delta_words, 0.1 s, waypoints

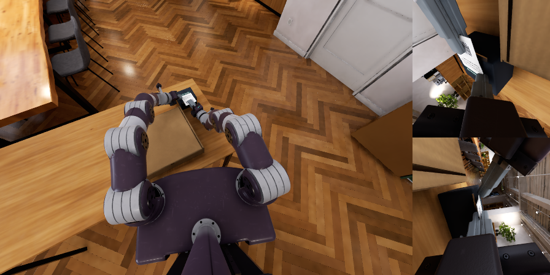R -107 757 651, -58 5 81, -3 -100 5, 4. L -176 744 685, 44 62 65, -80 60 -2, 0. Base. Camera 839, 0 89 46, 100 0 0

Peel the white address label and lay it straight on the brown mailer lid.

R down 2 away 1 tipaway 1 close 4 L down 8 tipaway 0 open 4 B500500500
